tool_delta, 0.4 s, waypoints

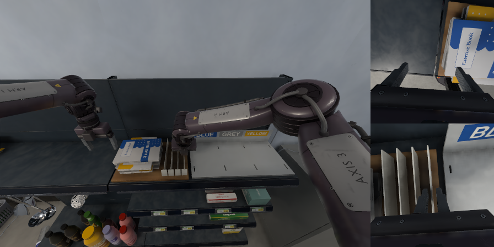R -6 501 450, -1 91 42, 100 0 3, 16. L -373 413 396, 0 100 0, 100 0 5, 100. Base. Camera 1594, 0 58 81, 100 0 0

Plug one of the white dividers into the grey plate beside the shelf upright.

R497500505501500499500 L499499500500500499500 B499500500
